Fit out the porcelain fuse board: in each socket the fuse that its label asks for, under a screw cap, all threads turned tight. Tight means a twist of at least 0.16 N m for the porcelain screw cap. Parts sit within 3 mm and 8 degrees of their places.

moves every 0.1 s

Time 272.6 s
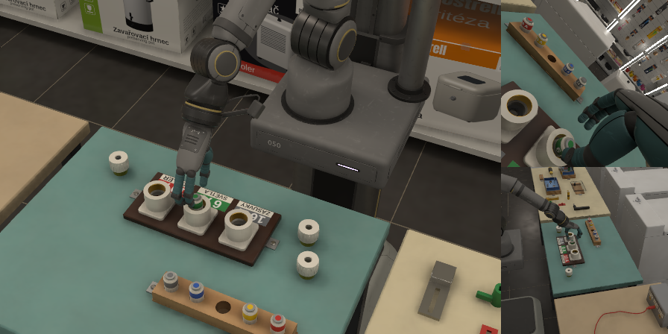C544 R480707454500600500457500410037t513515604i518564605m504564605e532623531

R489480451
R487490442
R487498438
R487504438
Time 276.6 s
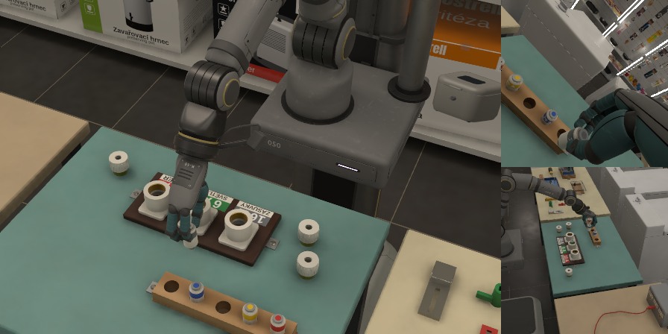C544 R480700426500600499456499410015t513525604i518552605m503553606e527626518

R541500547t501515495i499491497m501492496
R538504544
R533508537
R521513525
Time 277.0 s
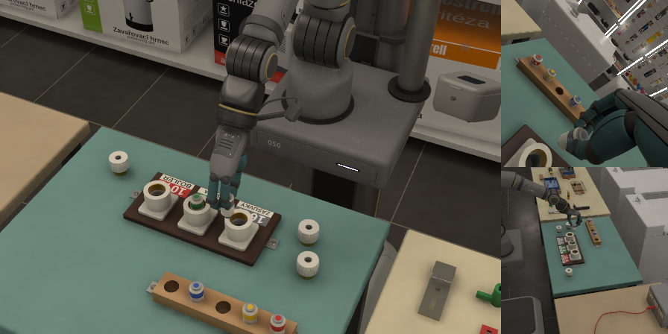C544 R495700444499600499456499410014t513525604i518551604m503552605e535623534

R511515513
R503512504
hold
hold
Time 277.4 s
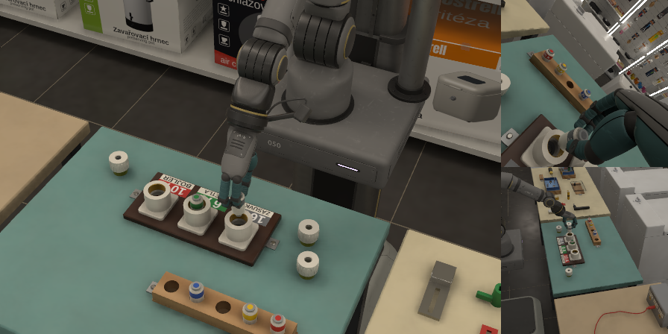C544 R498704447500600500456500410014t513525604i518551604m503552605e536623535

hold
hold
R500505499
R500511499
